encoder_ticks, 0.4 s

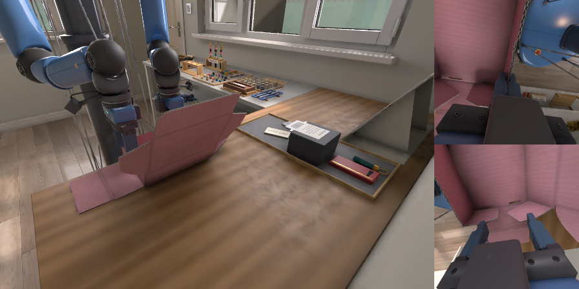R joints -20 6 99 -2 -105 -69, 450 -86 853, 2 -3 -100, 100 -1 2, 75. L joints -23 -6 106 1 -102 -68, 364 94 817, -3 0 -100, -100 1 3, 6. Torso joints 720. Base. Camera 964 -205 1158, -66 54 -53, 64 77 0
1815,2117,3177,2022,854,1259,75,1791,1978,3258,2058,886,1278,6,720,0,0,2048

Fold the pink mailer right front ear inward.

1808,2094,3182,2017,882,1267,60,1792,1980,3251,2059,890,1280,0,720,0,0,2048
